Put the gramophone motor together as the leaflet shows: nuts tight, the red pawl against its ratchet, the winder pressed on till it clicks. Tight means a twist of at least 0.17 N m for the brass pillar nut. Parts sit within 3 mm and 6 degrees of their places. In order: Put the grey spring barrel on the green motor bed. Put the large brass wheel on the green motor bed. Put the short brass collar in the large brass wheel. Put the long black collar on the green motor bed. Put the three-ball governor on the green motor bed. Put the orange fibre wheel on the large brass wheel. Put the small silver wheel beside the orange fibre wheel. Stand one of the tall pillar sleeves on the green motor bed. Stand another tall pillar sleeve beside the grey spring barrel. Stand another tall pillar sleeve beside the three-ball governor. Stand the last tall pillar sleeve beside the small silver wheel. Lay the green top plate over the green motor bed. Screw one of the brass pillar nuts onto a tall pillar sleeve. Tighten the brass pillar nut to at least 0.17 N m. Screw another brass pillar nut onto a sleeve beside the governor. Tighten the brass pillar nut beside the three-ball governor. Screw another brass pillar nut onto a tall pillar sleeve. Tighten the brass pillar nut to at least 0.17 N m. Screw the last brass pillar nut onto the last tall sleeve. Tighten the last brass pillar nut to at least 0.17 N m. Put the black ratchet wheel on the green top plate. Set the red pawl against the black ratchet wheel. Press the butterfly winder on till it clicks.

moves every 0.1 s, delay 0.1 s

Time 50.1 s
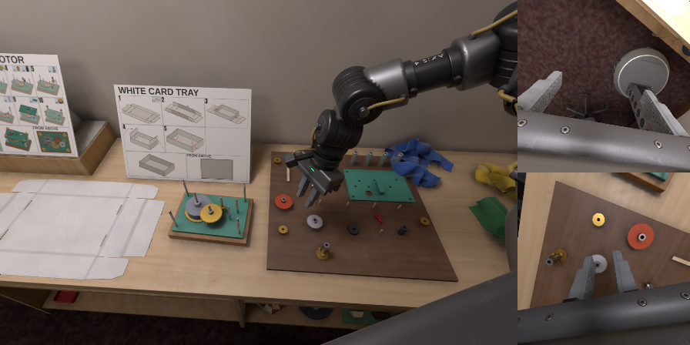C548 R536633342482598491454499589026e602536337 L373588256500600500596500528110e359500198 E483548

R561509493502508494500
R561509493502509494500e546514472
R561509492502509495500e546517467
R561510492502509495500e543515465
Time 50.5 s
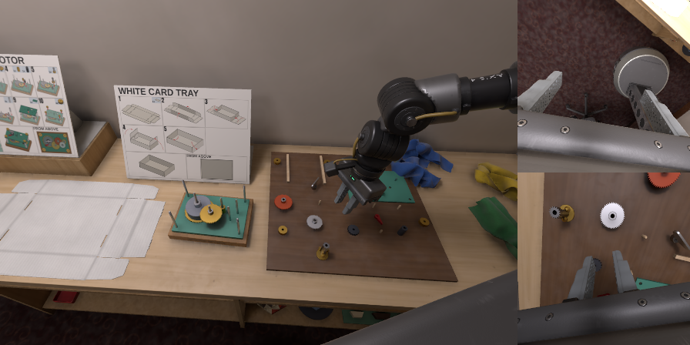C548 R562637339488599496466500594026e622542325 L373588256500600500596500528110e359500198 E483548

R561511493502509494500e540514464
R561512493501509494500e535511464
R559513492501508494500
R556513493501508495500
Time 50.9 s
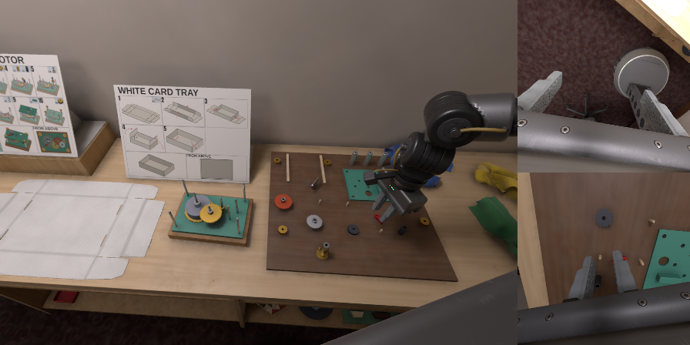C548 R586642336495600499478500597026e637547309 L373588256500600500596500528110e359500198 E483548

R546513494501506496500
R534513496501505497500
R519512498
R507510499500501498500
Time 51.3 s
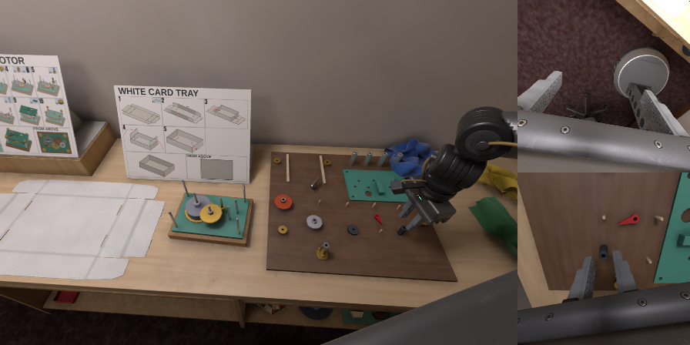C548 R601647334499600500485500599026e643551300 L373588256500600500596500528110e358500198 E483548

R501506500
hold
hold
hold
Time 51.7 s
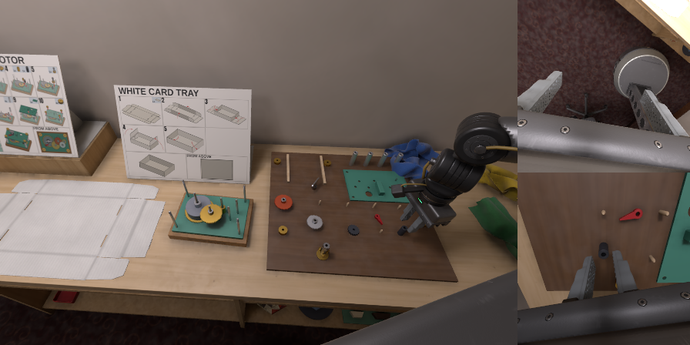C548 R601649334500600500485500599026e643551300 L373588256500600500596500528110e359500198 E483548

R500508500500500500503
R500516500e499509502 Le500501500
R500519500
R500515500500501501500
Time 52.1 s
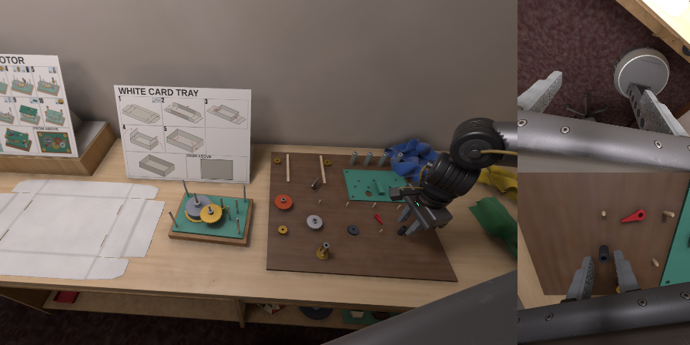C548 R601654334501600500485500599029e642554301 L373588256500600500596500528110e359500198 E483548

R500508500
hold
hold
hold
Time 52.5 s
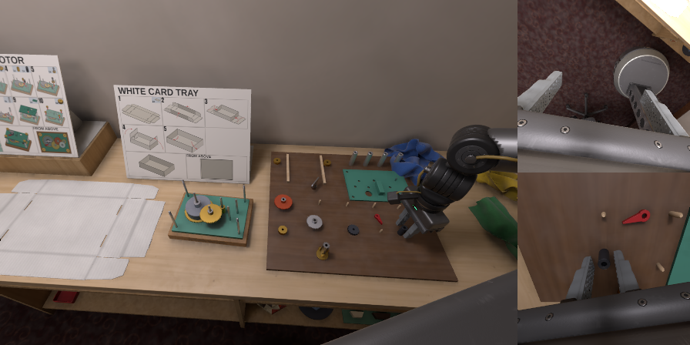C548 R601656334500600500485500599029e642554302 L373588256500600500596500528110e359500198 E483548

hold
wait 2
R500500500500500500471
hold
hold
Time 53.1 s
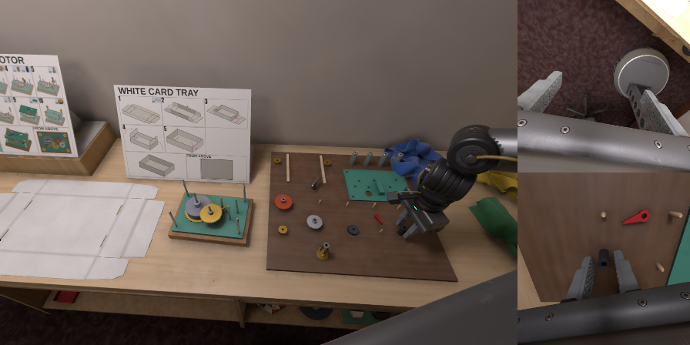C548 R601656334500600500485500599016e642554302 L373588256500600500596500528110e359500198 E483548

hold
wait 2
R500495500
R500488500
R499480500
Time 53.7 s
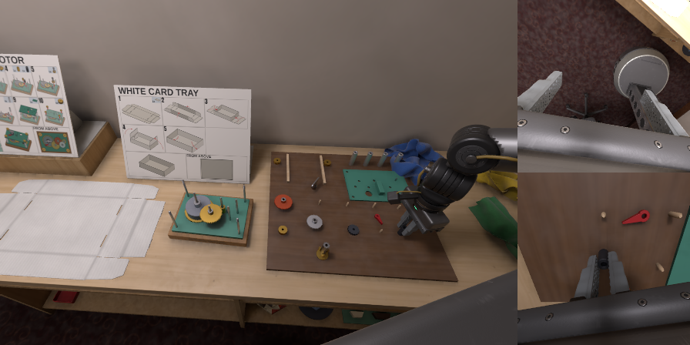C548 R601654334499600500485500599014e643554301 L373588256500600500596500528110e359500198 E483548

R499476500
R487475501
R465476502500501499500
R447478504500502499500
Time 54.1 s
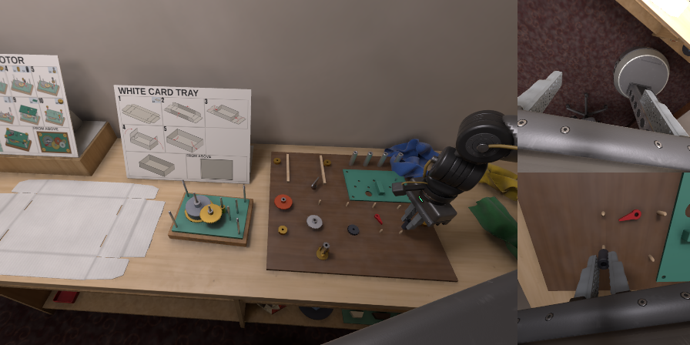C548 R597645334499600500486499599014e641551303 L372588256500600500596500528110e358500199 E483548

R439480504
R438482504499502500500
R438484503e452485547
R438486503500502501500e447476544
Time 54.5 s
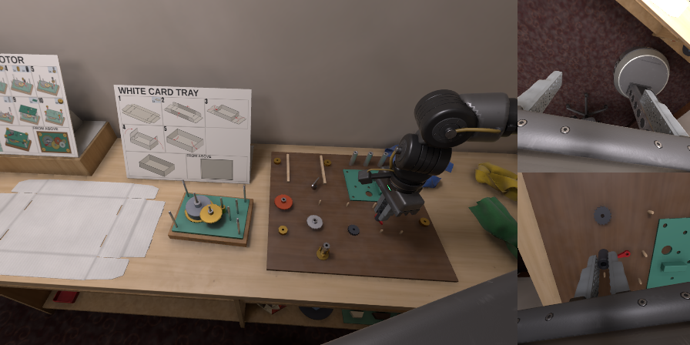C548 R574637336501600500488500599014e625546323 L373588256500600500596500528110e359500198 E483548

R439487504500502501500e443476539
R438488504500503500500e441481535
R437489504e439488531
R438489504500502500500e439490525
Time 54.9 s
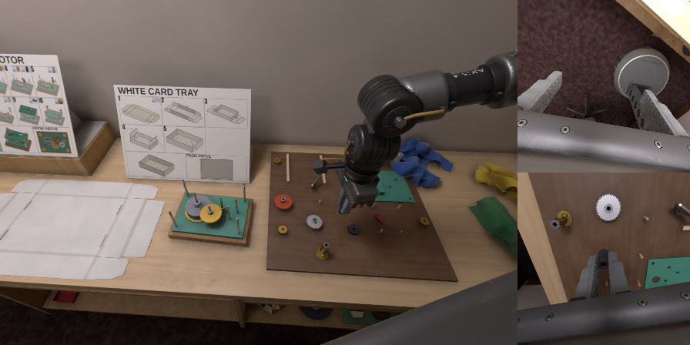C548 R548631338501600500492500600014e600538338 L373587256500600500596500528110e359499198 E483548

R437490503500502501500e440492520
R437492503500502501500e438493515
R437492503500502500500e436488510
R437493504500502500500e434483504
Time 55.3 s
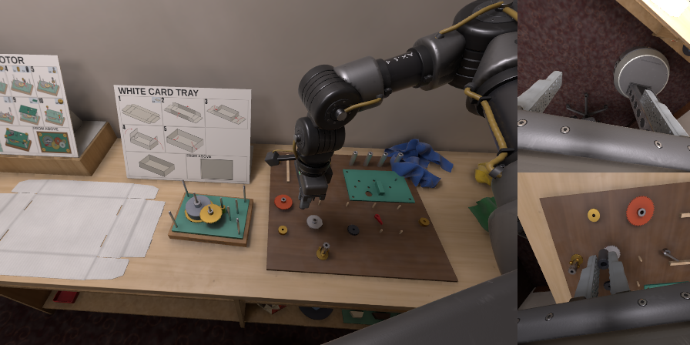C548 R522628339500600500494500600014e574534345 L373588256500600500596500528110e359500198 E483548

R437494504500502500500e439488501
R438496504500502501500e441496498
R439500503500502501500
R446503503501502501500
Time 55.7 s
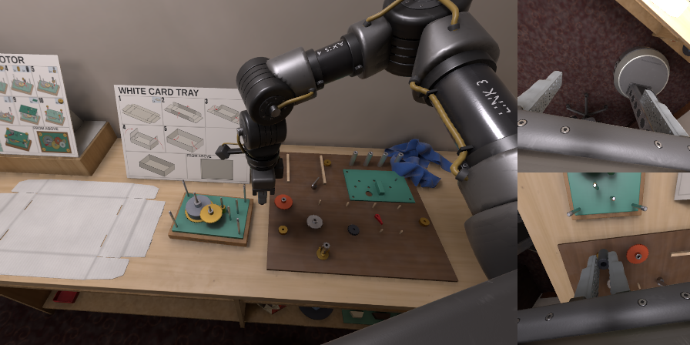C548 R497626341501600499497501600014e549532345 L373588256500600500596500528110e359500198 E483548

R457506503501502500500
R473508502
R488510501
R498509501500500501500
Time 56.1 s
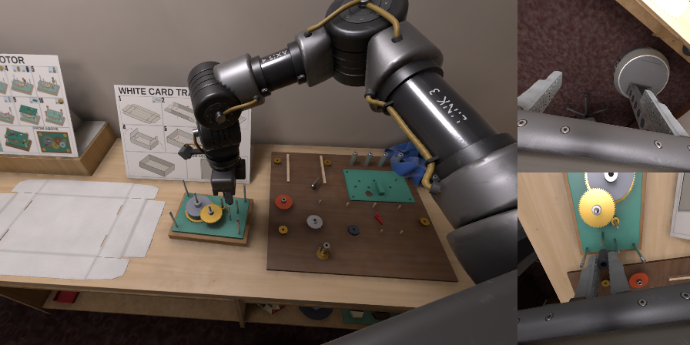C548 R481629342501600500500500600014e536535343 L373588256500600500596500528110e359500198 E483548

hold
hold
hold
R500500499
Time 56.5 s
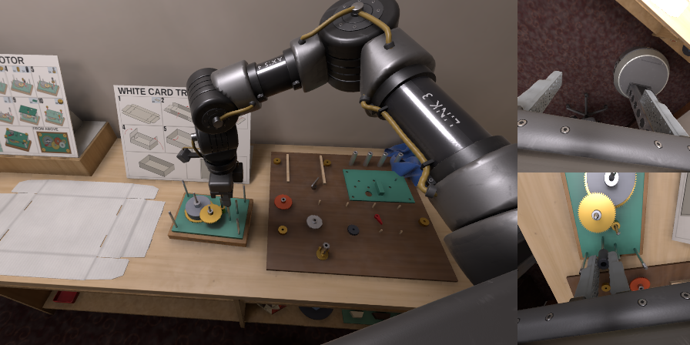C548 R481631342500600500500500600014e536536343 L373588256500600500596500528110e359500198 E483548

hold
hold
R500501499
R500503499
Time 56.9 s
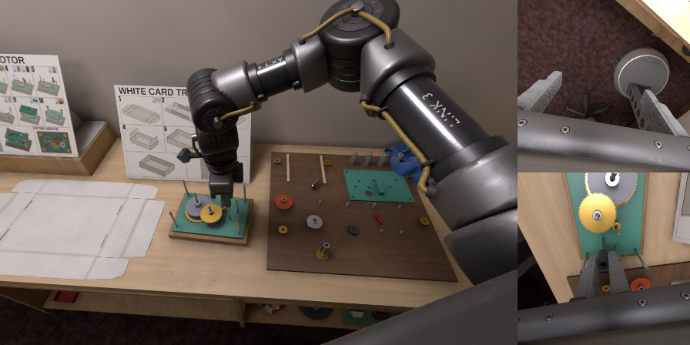C548 R481631342500600500500500600014e536536343 L373588256500600500596500528110e359500198 E483548

R499504499
R500504500
R500503500
R501503500
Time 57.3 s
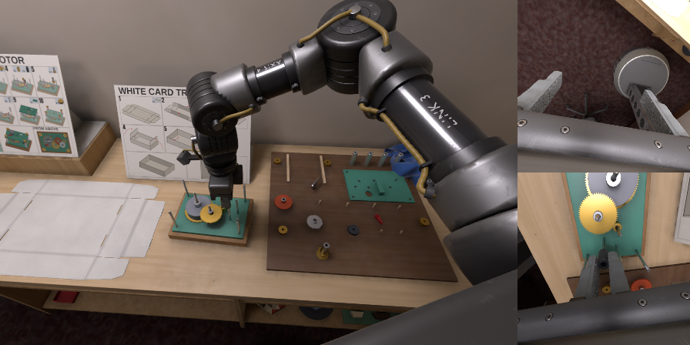C548 R481633342500600500499500600014e536537343 L373588256500600500596500528110e359500198 E483548

R500503500
R500504500
R500504500
R500503500
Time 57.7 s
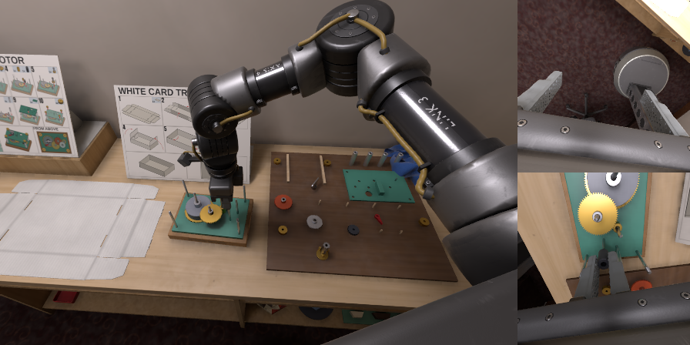C548 R481634342500600500500500600014e536539343 L373588256500600500596500528110e359500198 E483548

hold
hold
hold
R501509500
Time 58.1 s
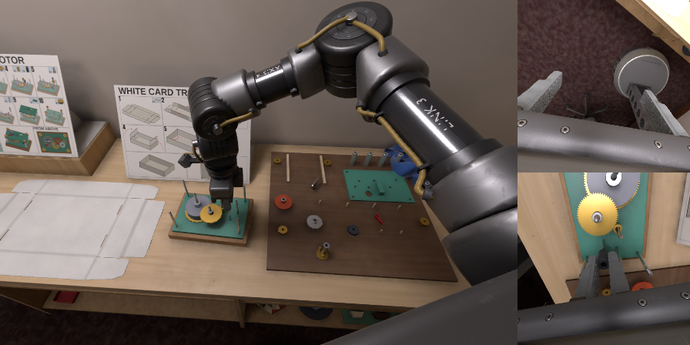C548 R481635342500600500500500600014e536539343 L373588256500600500596500528110e359500198 E483548

R500517500
R500523500
R500522500
R500522500
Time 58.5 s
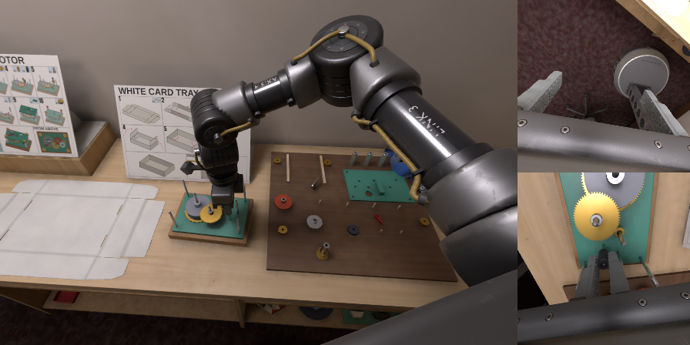C548 R481643342500600500499500600014e534545344 L373588256500600500596500528110e359500198 E483548

R500520500
R500516499
R500509500
R500504500
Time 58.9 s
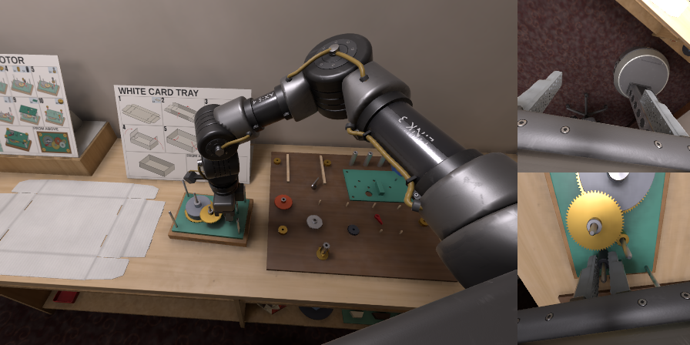C548 R481649342500600500500500600014e534550344 L373588256500600500596500528110e359500198 E483548

hold
hold
R500501500500500500515
hold
hold
